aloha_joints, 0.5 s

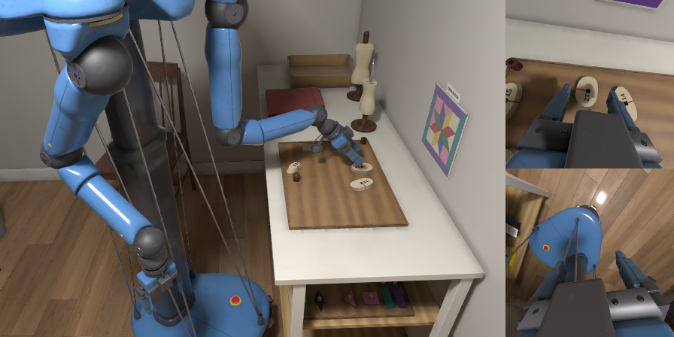R joints 3 -48 108 0 -60 13, 94 -218 731, 0 1 -100, -27 -96 0, 94. L joints 54 -9 102 24 -54 -35, 402 524 874, 63 31 -71, 44 -90 -1, 70. Torso joints 753. Base. Camera 688 -697 1683, -42 70 -58, 87 50 -3
[0.938, -0.153, 1.774, 0.418, -0.940, -0.613, 0.74, 0.048, -0.837, 1.884, 0.002, -1.048, 0.222, 1.00, 0.753, 0.000, 0.000, 0.000]

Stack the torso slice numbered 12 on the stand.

[0.930, -0.155, 1.778, 0.411, -0.938, -0.605, 0.74, 0.187, -0.832, 1.881, 0.003, -1.052, 0.083, 1.00, 0.753, 0.001, -0.001, 0.001]
